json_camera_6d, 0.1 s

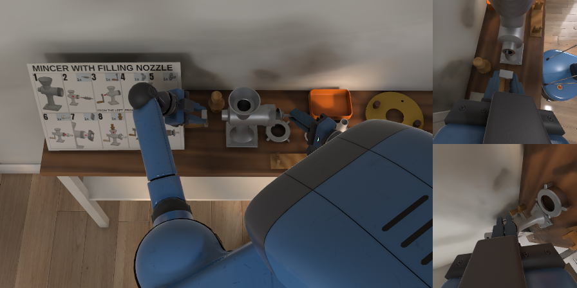R 229 -84 1440, -68 -55 49, 0 67 74, 7. L -48 -84 1435, 63 16 76, 0 98 -21, 26. Base. Camera 1424, 1 -40 -92
{"right": {"position": [0.229, -0.084, 1.440], "rotation": [0.735, -0.501, 0.457, -0.004, 0.671, 0.742], "gripper": 0.007}, "left": {"position": [-0.048, -0.084, 1.435], "rotation": [0.780, -0.129, -0.612, -0.002, 0.978, -0.209], "gripper": 0.026}, "base": [0.000, 0.000, 0.000]}

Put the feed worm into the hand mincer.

{"right": {"position": [0.222, -0.083, 1.439], "rotation": [0.735, -0.513, 0.444, -0.004, 0.651, 0.759], "gripper": 0.000}, "left": {"position": [-0.048, -0.084, 1.434], "rotation": [0.780, -0.128, -0.612, -0.002, 0.978, -0.208], "gripper": 0.000}, "base": [0.000, 0.000, 0.000]}
